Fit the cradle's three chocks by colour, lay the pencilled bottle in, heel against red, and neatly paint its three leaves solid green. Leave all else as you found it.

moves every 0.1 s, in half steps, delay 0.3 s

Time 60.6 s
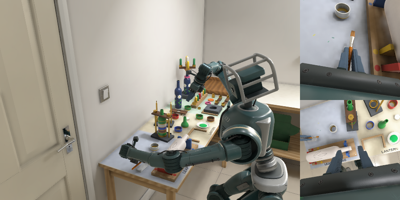C523 R553662624463590521550500587040e608631676 L486733579543566562582500443009e519682497

L512432536501500498500
L508450528
L506470515
hold
hold
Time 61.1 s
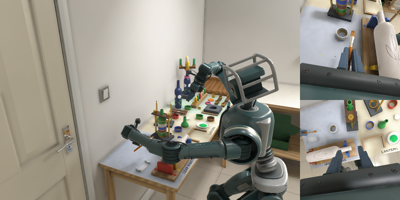C523 R553662624463590521550500587040e608631676 L490711589543566562582500443009e518672500

hold
hold
hold
hold
hold
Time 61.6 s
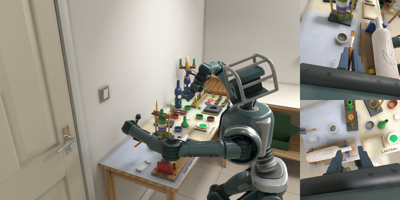C523 R553662624463590521550500587040e608631676 L491707591543566562582500443009e518671502

B500499500
B499497502
B498493504
B496490507
L499500502 B495487509
B494483511
B494480513
B493477515
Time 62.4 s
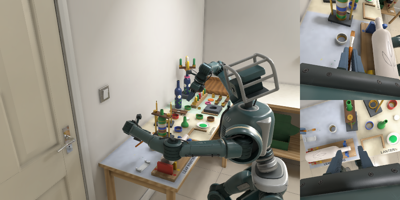C523 R554662625463590521549500587040e608631678 L492707591542566562583500444009e521671503

B492475517
B490473519
B490470520
B490468521
B489466523
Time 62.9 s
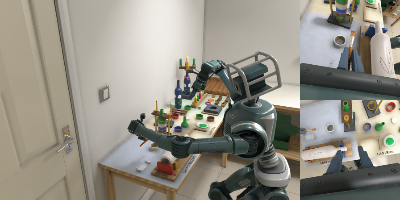C523 R558662631462590519544500590040e609631686 L497707594539566565586500448009e531671507

B488465524
B488464524
B488462525
B488462526
B488462526
